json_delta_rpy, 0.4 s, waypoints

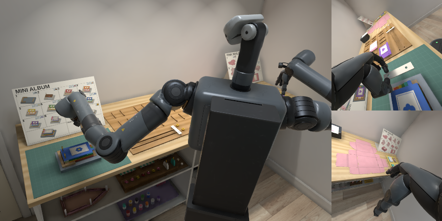R 538 -282 338, 0 0 -100, 100 0 0, 96, tips 17 -13 122, 29 106 123, 6 107 125, -18 107 121. L 150 623 98, 0 0 -100, -83 56 0, 6, tips 17 -30 108, 25 -60 109, 6 -45 64, -14 -42 57. Base. Camera -700 115 847, 84 15 -52, 21 -97 7

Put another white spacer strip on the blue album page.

{"right": {"position": {"x": 0.1, "y": 0.0, "z": -0.1}}, "left": {"position": {"x": -86.9, "y": 106.4, "z": 0.9}, "rotation": {"roll": 0.3, "pitch": -0.2, "yaw": -0.4}, "grip": 0.00, "thumb": {"thumb_x": 1.1, "thumb_y": -6.8, "thumb_z": -2.5}, "index": {"index_x": 0.0, "index_y": 6.0, "index_z": -3.0}, "middle": {"middle_x": 0.0, "middle_y": 0.0, "middle_z": -0.1}, "ring": {"ring_x": 0.1, "ring_y": 0.0, "ring_z": -0.1}}}
